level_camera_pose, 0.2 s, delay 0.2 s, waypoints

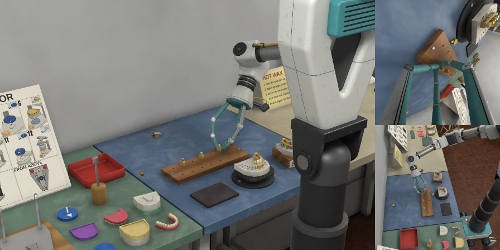R 97 842 1667, -38 72 -58, -44 -69 -57, 2, tips 0 -1 197, 9 4 199, -11 2 198. Base. Camera 869, 0 42 91, 100 1 0
R524710667462572442456431443002t500500500i500500500m500500500 B500500500

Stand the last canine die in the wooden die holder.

R524711667462572443456431442007t500488501i501502499m499504500
